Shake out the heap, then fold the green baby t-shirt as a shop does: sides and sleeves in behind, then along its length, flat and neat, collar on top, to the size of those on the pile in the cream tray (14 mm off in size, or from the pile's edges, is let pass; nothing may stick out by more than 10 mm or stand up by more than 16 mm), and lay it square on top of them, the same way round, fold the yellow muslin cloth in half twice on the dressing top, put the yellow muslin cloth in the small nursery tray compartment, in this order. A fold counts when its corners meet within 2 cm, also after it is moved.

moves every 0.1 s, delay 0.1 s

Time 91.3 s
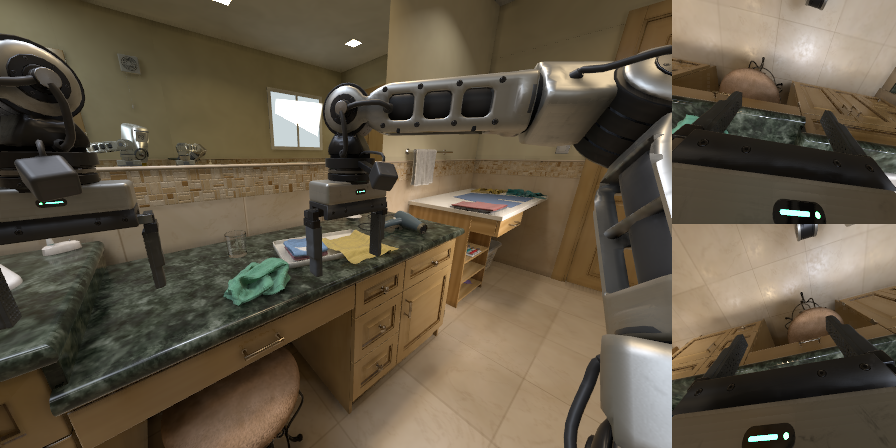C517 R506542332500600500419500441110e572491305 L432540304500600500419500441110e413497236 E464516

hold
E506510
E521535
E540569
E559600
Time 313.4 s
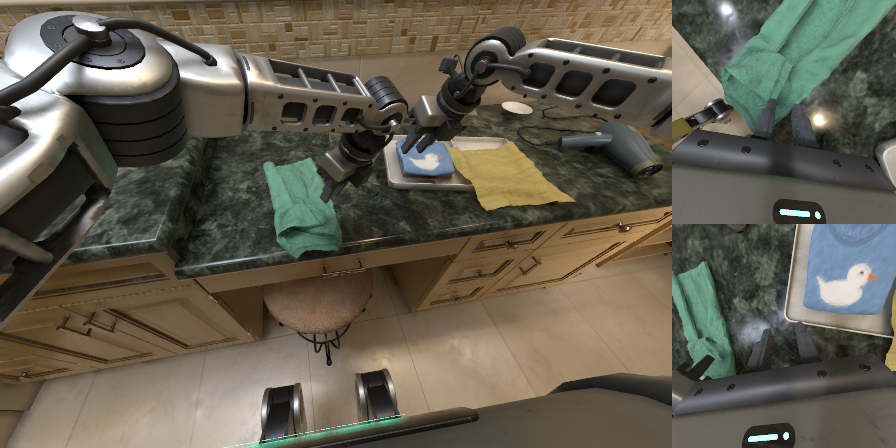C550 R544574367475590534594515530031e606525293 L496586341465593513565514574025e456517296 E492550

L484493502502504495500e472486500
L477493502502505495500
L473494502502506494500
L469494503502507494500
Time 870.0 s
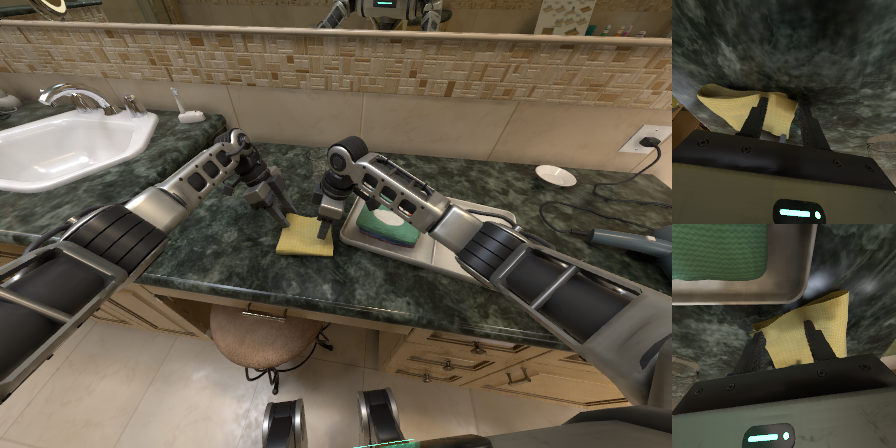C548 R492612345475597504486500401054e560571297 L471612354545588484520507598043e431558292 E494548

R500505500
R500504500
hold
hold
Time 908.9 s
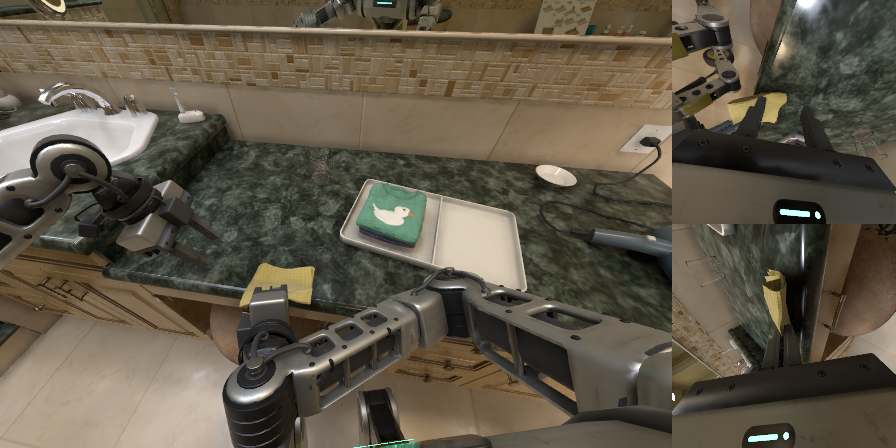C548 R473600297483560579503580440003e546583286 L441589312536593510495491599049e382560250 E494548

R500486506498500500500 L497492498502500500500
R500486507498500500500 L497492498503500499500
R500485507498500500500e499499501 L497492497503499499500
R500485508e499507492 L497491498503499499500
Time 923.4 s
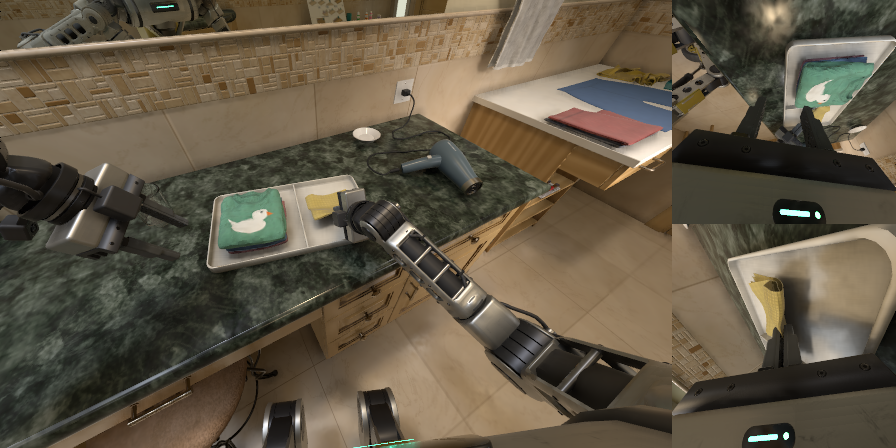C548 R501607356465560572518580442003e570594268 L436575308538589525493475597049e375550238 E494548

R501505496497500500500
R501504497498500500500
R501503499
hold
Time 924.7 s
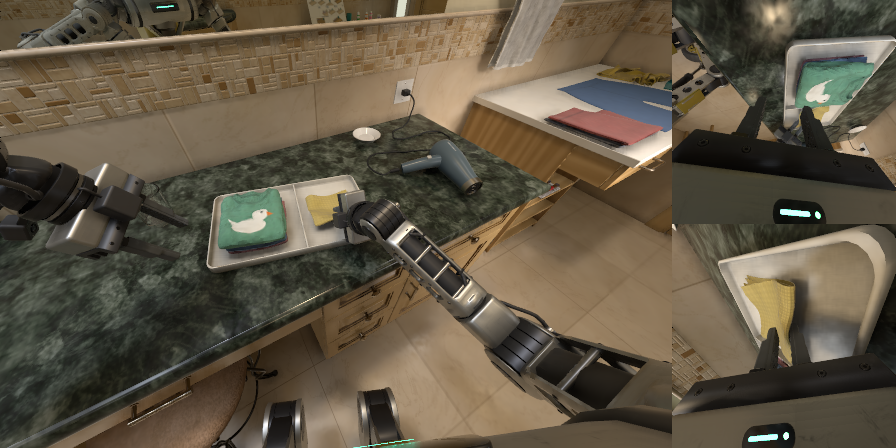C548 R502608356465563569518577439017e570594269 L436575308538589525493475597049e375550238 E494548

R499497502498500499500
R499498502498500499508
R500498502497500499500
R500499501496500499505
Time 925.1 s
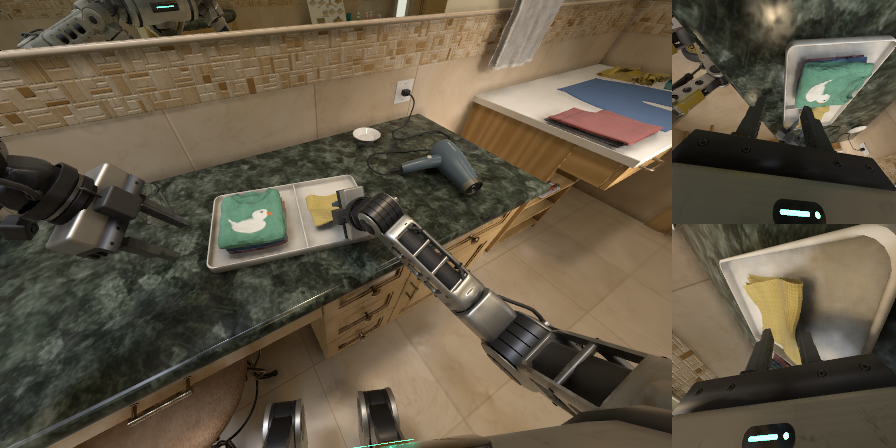C548 R501607357466565568519575437032e569593271 L436575308538589525493475597049e375550238 E494548

R500498501496500499500
R500500500495500499500
R500500499495500499500
R501500498496500499500
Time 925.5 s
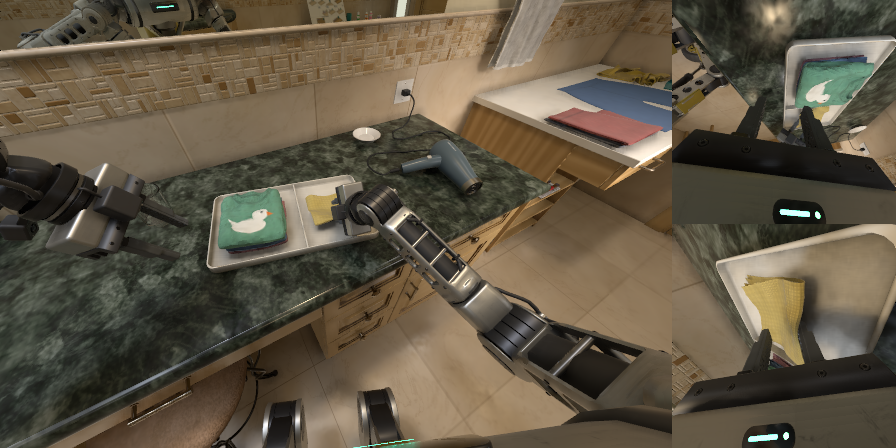C548 R501607357467570563520570432037e568591274 L436575308538589525493475597049e375550238 E494548

R501501497496500499500
R501501496495500499503
R501501495495500498500
R501501494495500498500e496501501
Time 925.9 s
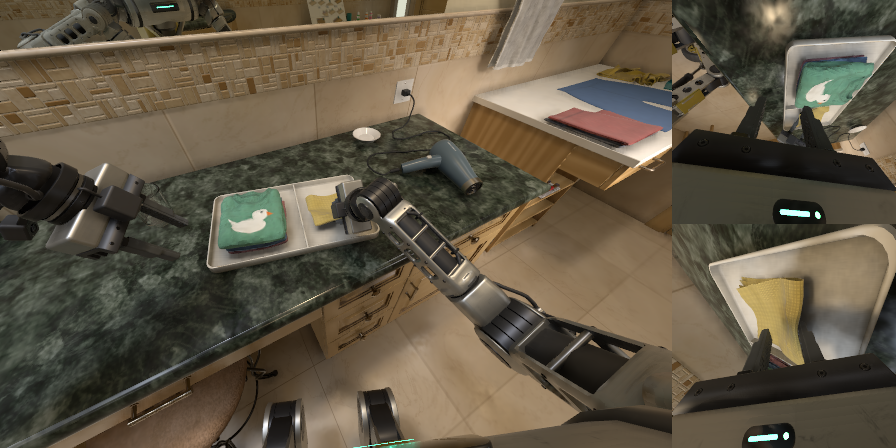C548 R502607355468575558521565427040e567590276 L436575308538589525493475597049e375550238 E494548

R501501493495500499500
R502501493495500499500
R502500494496500499500
R502500495496500499500
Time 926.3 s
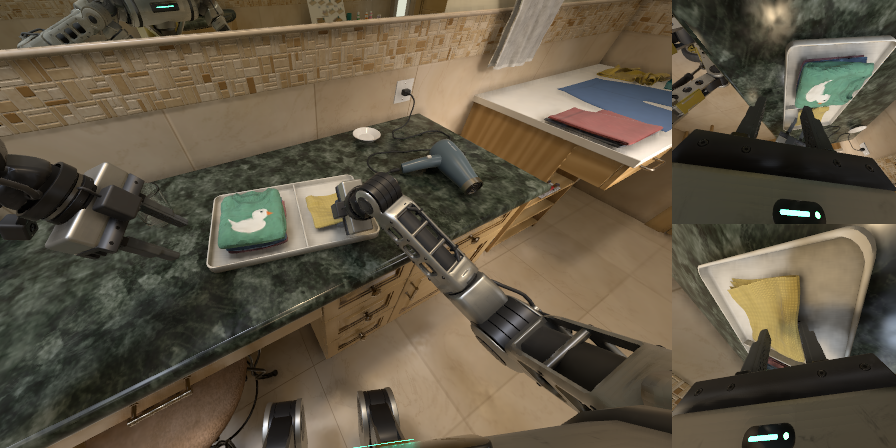C548 R502607352470579553523560423040e566590276 L436575308538589525493475597049e375550238 E494548

R501501496497500499500
R501501496498500499500
hold
R500500499499500500500
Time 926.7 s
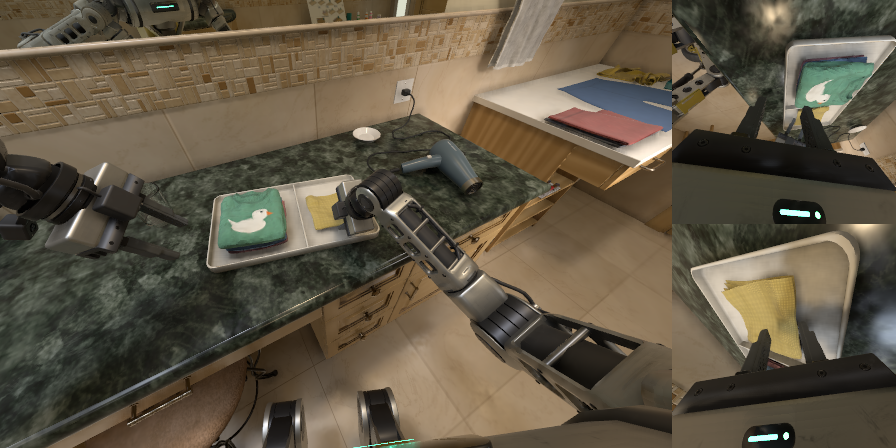C548 R503608351471582550524556421040e566590276 L436575308538589525493475597049e375550238 E494548

R500500500
hold
R500499500
R500495500
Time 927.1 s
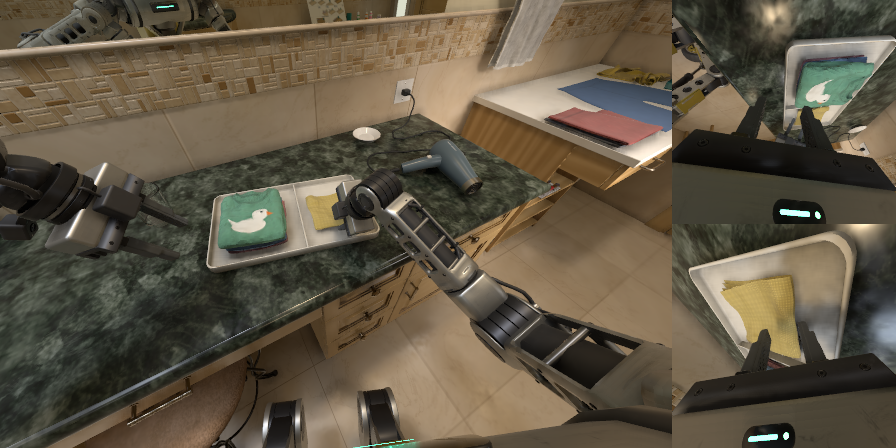C548 R503607351471582549524556420040e566590277 L436575308538589525493475597049e375550238 E494548

R500490500
R500486501
R500484501
R500487500
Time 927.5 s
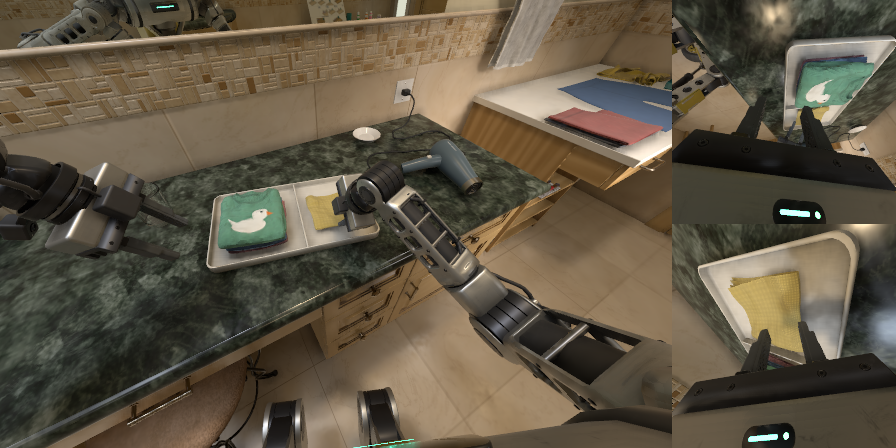C548 R503602351471582549524556421040e566589279 L436575308538589525493475597049e375550238 E494548

R500491499
R500495500500500499500
R500498501500499497500
R500501502500498495500
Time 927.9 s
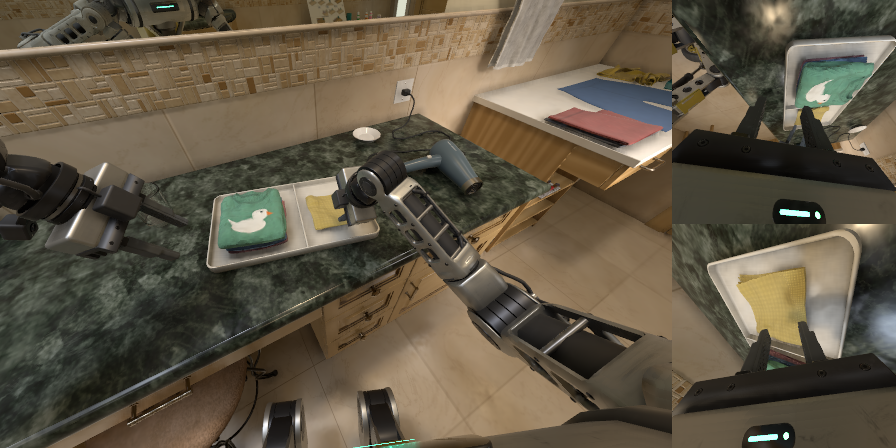C548 R503599351472583549525555421040e565587280 L436575308538589525493475597049e375550238 E494548

R500501503501497493500
R499500504501495492500
R499501504500494490503
R500501504500493488500
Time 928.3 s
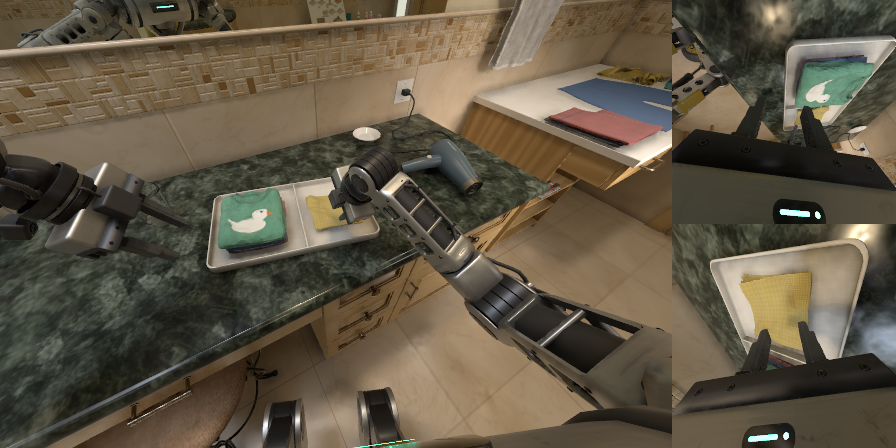C548 R503600352479585548537552423043e564585284 L436575308538589525493475597049e375550238 E494548

R500501504500492486500
R499500505500491486500
R499500506500491485500
R499501506499490485500
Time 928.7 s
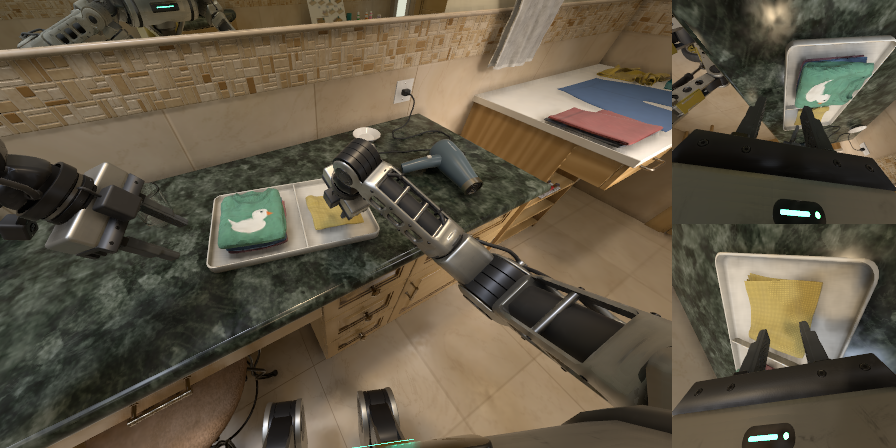C548 R502600354492588546556542429043e561579290 L436575308538589525493475597049e375550238 E494548

R499501506498489485500
R499500505498488485500
R499500505498488485503
R499501505498487486500
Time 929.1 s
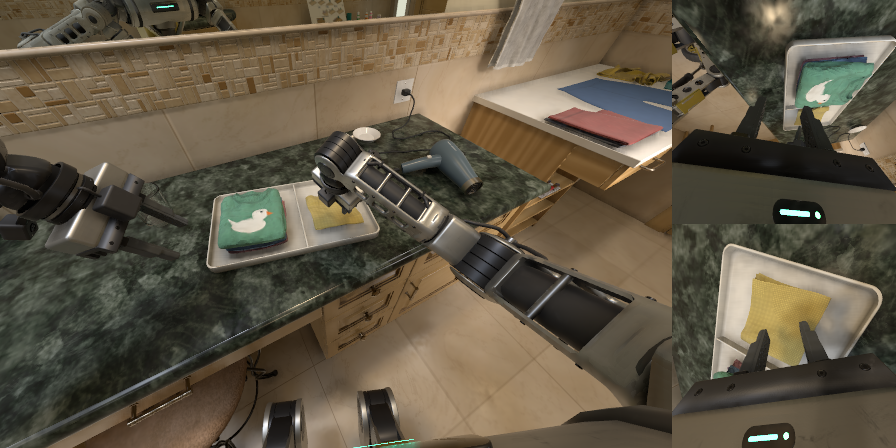C548 R502600357504590543576525440046e557573296 L436575308538589525493475597049e375550238 E494548

R499501505498487486500
R499500505497487487500
R499500505497487489500
R499500504497487491500
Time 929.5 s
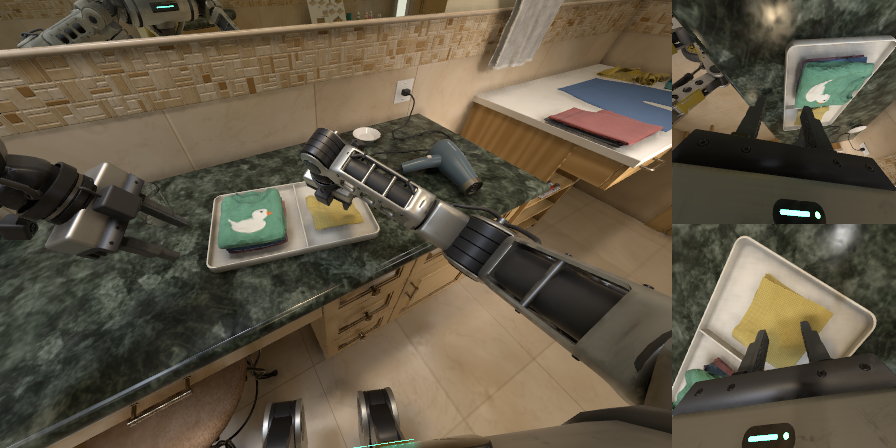C548 R502601359513590541589507455046e554568299 L436575308538589525493475597049e375550238 E494548

R499501504498487492500
R498501503498486494500
R498502503497485496503
R499503503497484498500
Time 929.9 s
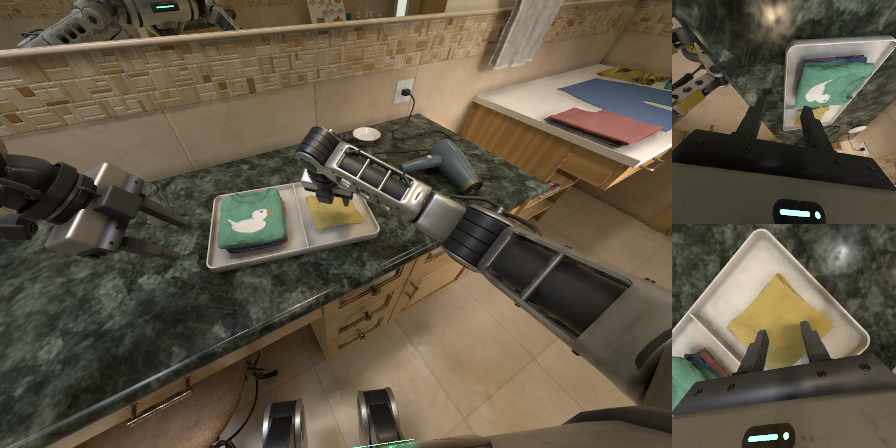C548 R501601360513590541597497475049e554565301 L436575308538589525493475597049e375550238 E494548

R500504503497482499500
R500504503497481501500
R499504504497481502500
R499505503498482502500
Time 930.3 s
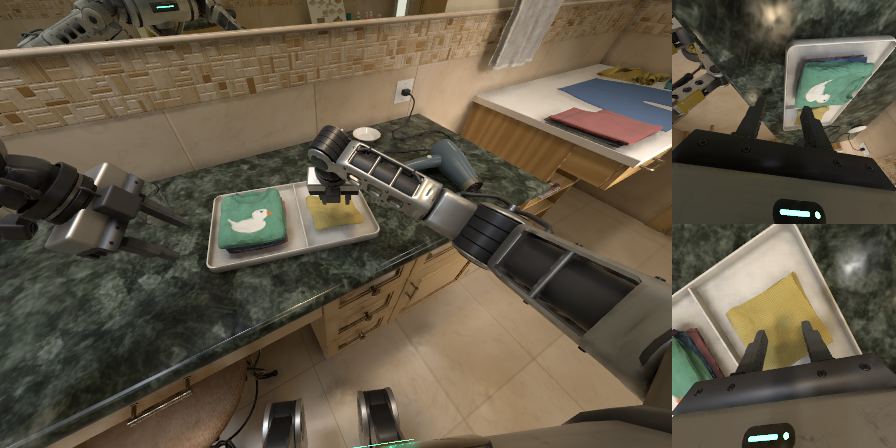C548 R501603362502592539600497502049e559565301 L436575308538589525493475597049e375550238 E494548

R500505503498483502500
R500504502499486502500
R500502502499489502500
R499501500500493501500
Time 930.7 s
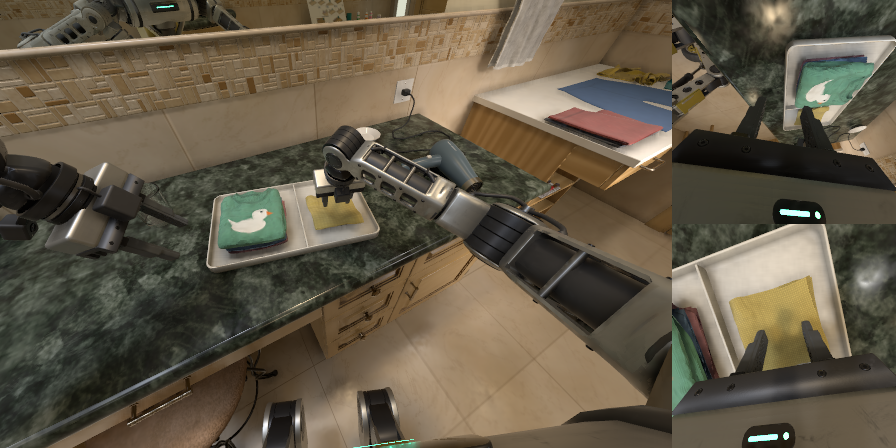C548 R500605363491593536597500524049e563565300 L436575308538589525493475597049e375550238 E494548

R500501500
R500501500500500500500
R500500500
hold
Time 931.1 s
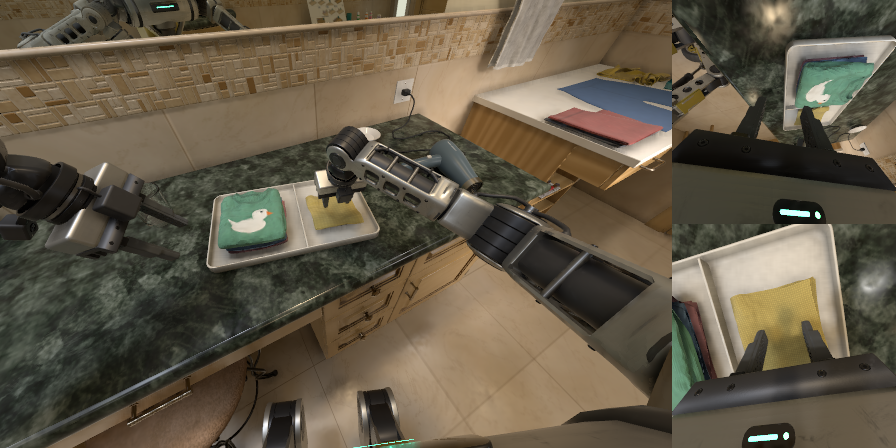C548 R501605363490593536597500526049e563565300 L436575308538589525493475597049e375550238 E494548

R499502500
R499505500
R499508499
R499508499
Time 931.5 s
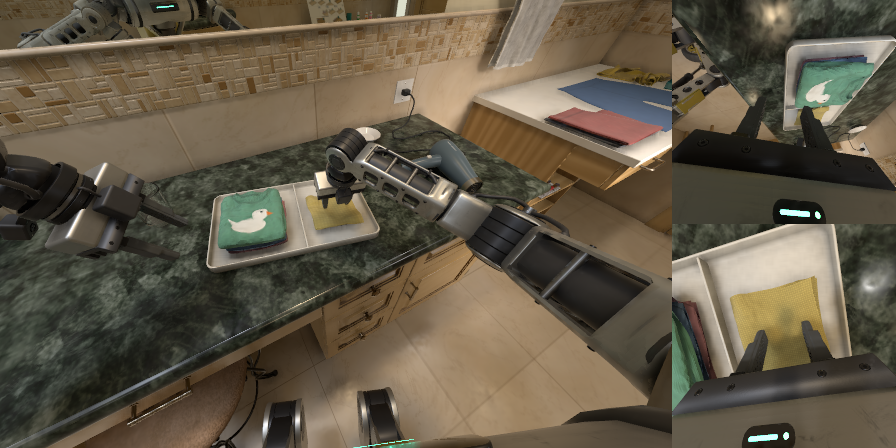C548 R500607363490593536597500526049e563566300 L436575308538589525493475597049e375550238 E494548

R499508500
R499508500
R499507500
R499506500
